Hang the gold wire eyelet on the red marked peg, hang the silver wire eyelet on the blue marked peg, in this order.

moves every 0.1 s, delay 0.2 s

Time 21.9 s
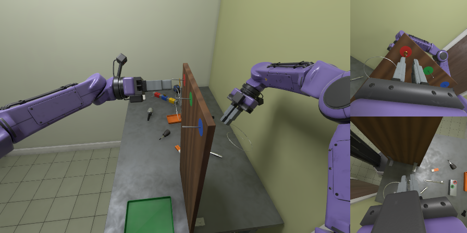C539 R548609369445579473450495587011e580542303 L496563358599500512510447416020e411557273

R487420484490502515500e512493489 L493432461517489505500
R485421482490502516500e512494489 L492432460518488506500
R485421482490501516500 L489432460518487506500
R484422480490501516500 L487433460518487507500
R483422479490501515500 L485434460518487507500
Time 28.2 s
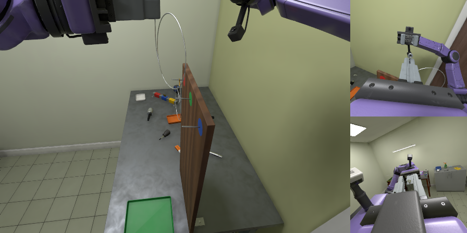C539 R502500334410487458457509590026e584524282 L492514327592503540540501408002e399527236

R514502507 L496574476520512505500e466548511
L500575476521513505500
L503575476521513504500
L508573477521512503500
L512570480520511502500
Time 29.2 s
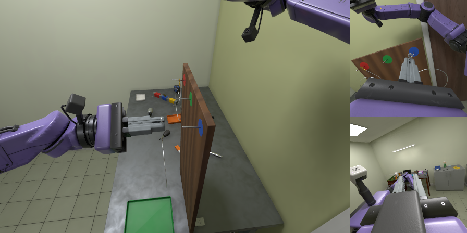C539 R510501338410487458457509590026e588528284 L495564312599500514512549413002e380559246

hold
hold
hold
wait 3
L506500500
L511501501
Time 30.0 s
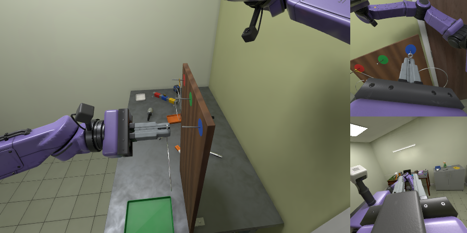C539 R510501338410487458457509590026e588528284 L498566311599500511510552415002e381561249

L516501502
L518501502
L516501502
L513501501
L511501501
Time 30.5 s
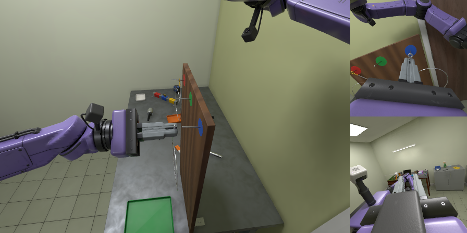C539 R510501338410487458457509590026e588528284 L502567312599500511510552415002e383561251

L510501501
L512502501
L513502501
L514502501
L513502501
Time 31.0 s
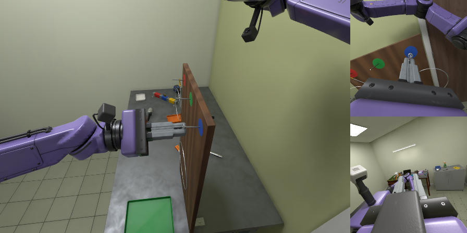C539 R510501338410487458457509590026e588528284 L507567313599500511510552415002e385561255

L510502501
L507502501
hold
hold
hold
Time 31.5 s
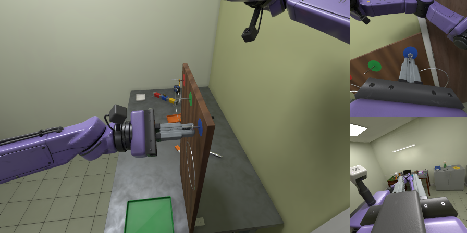C539 R510501338410487458457509590026e588528284 L511568313599500511510552415002e388562258

hold
L500500499500500500518
hold
hold
hold
L496500499
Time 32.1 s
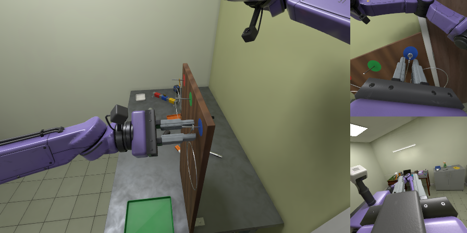C539 R510501338410487458457509590026e588528284 L511568313599500511510552415020e388562258

L488500499
L475500497
L461500496
L449499494
L441499493
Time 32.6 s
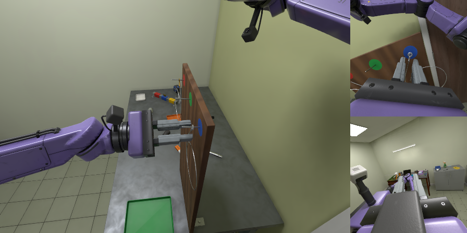C539 R510501338410487458457509590026e588528284 L508568313599500512510552415020e386562256

L442499493
L452500494
L467500495
L482500497
hold
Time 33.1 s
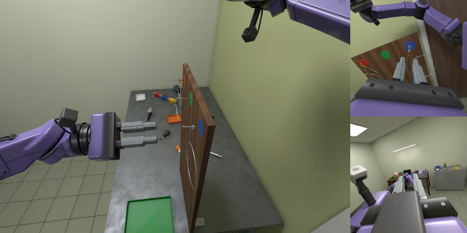C539 R510501338410487458457509590026e588528285 L489568310599499512511552415020e377563242

hold
L499500500
hold
hold
hold
